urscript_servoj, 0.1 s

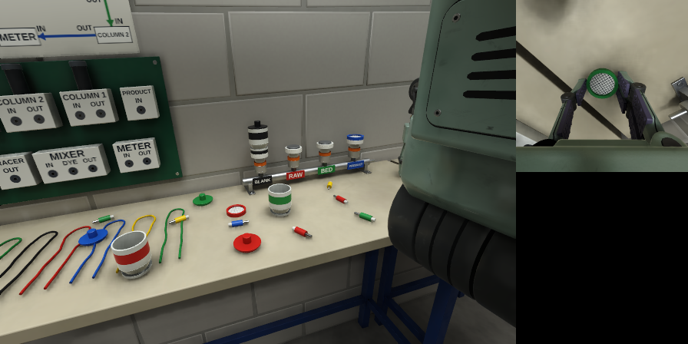R joints 84 98 -87 78 -83 94 -145, 654 -420 19, 0 0 -100, 66 75 0, 50. Torso joints 613. Base. Camera 109 229 316, 91 -24 -35, -28 -96 -7
servoj([1.4597, 1.7089, -1.5215, 1.3527, -1.4461, 1.6466, -2.5245])
rq_move(149)
set_torso([0.613])
set_base([0.000, 0.000, 0.0000])

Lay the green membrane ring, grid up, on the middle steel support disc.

servoj([1.4582, 1.7210, -1.5127, 1.3471, -1.4368, 1.6581, -2.5266])
rq_move(157)
set_base([0.000, 0.000, 0.0001])
